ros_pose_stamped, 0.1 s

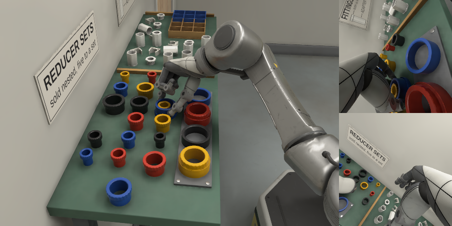R 558 -45 314, 0 0 -100, 100 0 0, 104, tips 9 -10 133, 25 112 135, 7 113 135, -11 113 131. L 652 130 26, 47 27 -84, -49 87 0, 27, tips 14 -20 134, 17 -80 135, 7 -47 74, -11 -44 66. Camera 631 741 469, 2 -79 -61, -100 -2 0
right_pose: {position: {x: 0.5577, y: -0.0450, z: 0.3143}, orientation: {x: -0.707, y: -0.707, z: 0.001, w: 0.001}}
right_gripper: {position: 0.1037}
right_thumb: {thumb_x: 0.0088, thumb_y: -0.0099, thumb_z: 0.1331}
right_index: {index_x: 0.0249, index_y: 0.1122, index_z: 0.1349}
right_middle: {middle_x: 0.0065, middle_y: 0.1127, middle_z: 0.1353}
right_ring: {ring_x: -0.0114, ring_y: 0.1131, ring_z: 0.1314}
left_pose: {position: {x: 0.6516, y: 0.1303, z: 0.0257}, orientation: {x: -0.244, y: 0.927, z: 0.073, w: 0.274}}
left_gripper: {position: 0.0271}
left_thumb: {thumb_x: 0.0136, thumb_y: -0.0204, thumb_z: 0.1339}
left_index: {index_x: 0.0165, index_y: -0.0802, index_z: 0.1352}
left_middle: {middle_x: 0.0069, middle_y: -0.0472, middle_z: 0.0741}
left_ring: {ring_x: -0.0107, ring_y: -0.0437, ring_z: 0.0658}

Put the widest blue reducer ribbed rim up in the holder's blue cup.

right_pose: {position: {x: 0.5577, y: -0.0450, z: 0.3143}, orientation: {x: -0.707, y: -0.707, z: 0.001, w: 0.000}}
left_pose: {position: {x: 0.6522, y: 0.1308, z: 0.0277}, orientation: {x: -0.244, y: 0.927, z: 0.074, w: 0.274}}
left_gripper: {position: 0.0120}
left_thumb: {thumb_x: 0.0156, thumb_y: -0.0462, thumb_z: 0.1278}
left_index: {index_x: 0.0192, index_y: -0.0549, index_z: 0.1292}
left_middle: {middle_x: 0.0069, middle_y: -0.0472, middle_z: 0.0711}
left_ring: {ring_x: -0.0107, ring_y: -0.0447, ring_z: 0.0628}
